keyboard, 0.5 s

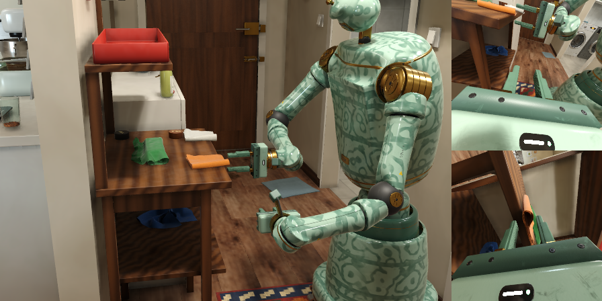R 20 538 1499, -98 0 -20, 0 -100 1, 38. L 126 602 1252, -19 18 97, 98 0 19, 31. Base. Camera 1324, 0 31 95, 100 0 0

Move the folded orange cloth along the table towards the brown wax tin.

R> a11 r1 s3 x3
